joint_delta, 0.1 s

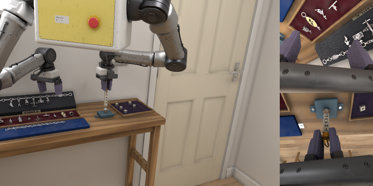R joints 52 17 -94 116 -129 92 52, 298 9 156, -1 0 -100, 73 -69 0, 15. L joints -31 18 -1 139 22 -103 1, 202 258 133, 2 -11 -99, 28 96 -10, 94. Torso joints 586. Base. Camera -922 -379 567, 93 16 -32, 20 -98 8

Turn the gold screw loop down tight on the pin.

R444501557498466543729497 L501500500500500500500500 B500500500
